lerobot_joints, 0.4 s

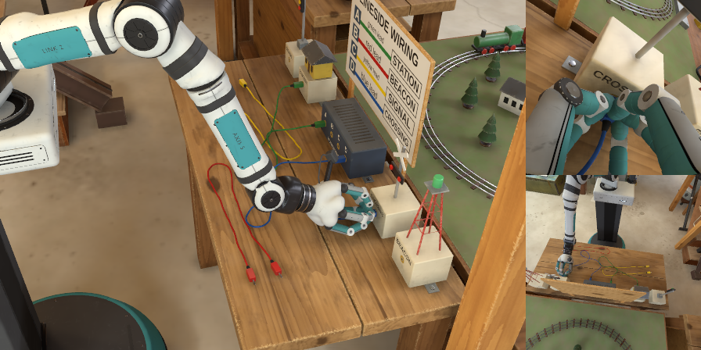R joints 24 66 91 -27 -44 121, 775 -231 49, 91 -5 -42, -19 -94 -30, 7, tips 0 -11 140, 3 -1 136, 7 8 140, -2 14 140, -10 -9 141. Torso joints 753. Base. Camera 293 -1124 997, 20 73 -65, 96 -27 0
{"j1.pos": 24.1, "j2.pos": 65.5, "j3.pos": 91.2, "j4.pos": -27.5, "j5.pos": -44.0, "j6.pos": 120.6, "grip.pos": 5, "thumb_x.pos": 0.0, "thumb_y.pos": -10.8, "thumb_z.pos": 140.2, "index_x.pos": 3.4, "index_y.pos": -1.4, "index_z.pos": 135.8, "middle_x.pos": 7.0, "middle_y.pos": 7.7, "middle_z.pos": 139.8, "ring_x.pos": -1.7, "ring_y.pos": 13.6, "ring_z.pos": 140.2, "little_x.pos": -10.4, "little_y.pos": -9.3, "little_z.pos": 141.3, "t1.pos": 752.7, "forward.pos": 0.0, "left.pos": 0.0, "turn_left.pos": 0.0}

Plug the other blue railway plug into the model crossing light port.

{"j1.pos": 24.4, "j2.pos": 64.7, "j3.pos": 92.6, "j4.pos": -27.7, "j5.pos": -45.0, "j6.pos": 120.7, "grip.pos": 4, "thumb_x.pos": 0.0, "thumb_y.pos": -11.9, "thumb_z.pos": 140.2, "index_x.pos": 4.4, "index_y.pos": -1.4, "index_z.pos": 135.9, "middle_x.pos": 6.8, "middle_y.pos": 8.3, "middle_z.pos": 140.1, "ring_x.pos": -2.5, "ring_y.pos": 13.6, "ring_z.pos": 140.3, "little_x.pos": -11.1, "little_y.pos": -9.4, "little_z.pos": 142.1, "t1.pos": 752.7, "forward.pos": 0.2, "left.pos": 0.0, "turn_left.pos": 0.0}
